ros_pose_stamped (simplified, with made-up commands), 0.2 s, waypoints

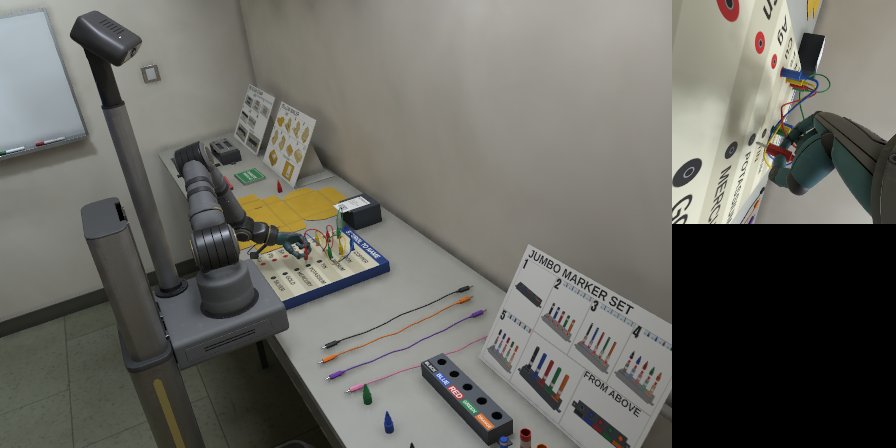R 359 244 79, 41 -70 -59, 86 50 0, 2, tips 14 27 90, 16 46 92, 6 38 52. Base. Camera -106 -1302 981, 31 84 -45, 90 -41 -14
pose: {position: {x: 0.3593, y: 0.2442, z: 0.0795}, orientation: {x: 0.445, y: 0.772, z: -0.224, w: 0.394}}
gripper: {position: 0.0021}
thumb: {thumb_x: 0.0138, thumb_y: 0.0275, thumb_z: 0.0900}
index: {index_x: 0.0159, index_y: 0.0465, index_z: 0.0917}
middle: {middle_x: 0.0056, middle_y: 0.0378, middle_z: 0.0524}
base: {forward: 0.0000, left: 0.0000, turn_left: 0.000}

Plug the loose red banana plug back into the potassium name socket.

pose: {position: {x: 0.3637, y: 0.2439, z: 0.0721}, orientation: {x: 0.445, y: 0.772, z: -0.224, w: 0.394}}
gripper: {position: 0.0000}
thumb: {thumb_x: 0.0164, thumb_y: 0.0417, thumb_z: 0.0828}
index: {index_x: 0.0184, index_y: 0.0320, index_z: 0.0824}
middle: {middle_x: 0.0057, middle_y: 0.0378, middle_z: 0.0523}
